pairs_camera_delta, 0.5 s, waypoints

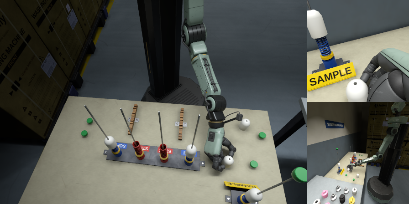R 322 262 836, 56 76 32, -67 65 -37, 28, tips 22 24 129, 22 89 130, 8 53 89, -13 48 79. Base. Camera 888, -8 -56 -83

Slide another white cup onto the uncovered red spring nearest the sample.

position x=+0 y=+0 z=+0 grip=-10 thumb thumb_x=+0 thumb_y=+5 thumb_z=+0 index index_x=+0 index_y=-8 index_z=+0 middle middle_x=+0 middle_y=+0 middle_z=+0 ring ring_x=+0 ring_y=+0 ring_z=+0 | base forward=+0 left=+0 turn_left=+0.0
